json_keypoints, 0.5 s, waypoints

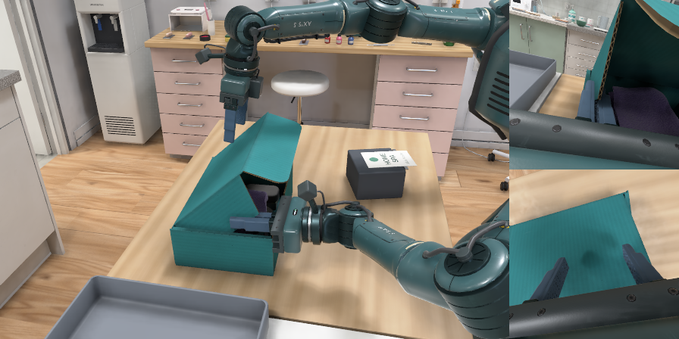R 615 43 1015, 14 0 -99, 0 -100 0, 79. L 566 229 917, 100 1 -6, 1 -100 -1, 2. Base. Camera 368 877 1411, 21 -84 -50, -97 -22 -3
{"right": {"points": [598.1, 42.5, 1134.1, 615.0, 92.4, 1015.4, 614.9, -6.9, 1015.1]}, "left": {"points": [445.9, 227.4, 924.1, 565.8, 217.7, 916.4, 565.5, 240.0, 916.7]}, "base": [0.0, 0.0, 0.000]}

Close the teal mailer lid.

{"right": {"points": [593.7, 43.1, 1114.9, 611.4, 92.7, 996.2, 611.2, -6.6, 996.2]}, "left": {"points": [445.9, 228.2, 923.9, 565.7, 218.9, 916.4, 565.6, 238.9, 916.5]}, "base": [0.0, -0.2, 0.000]}
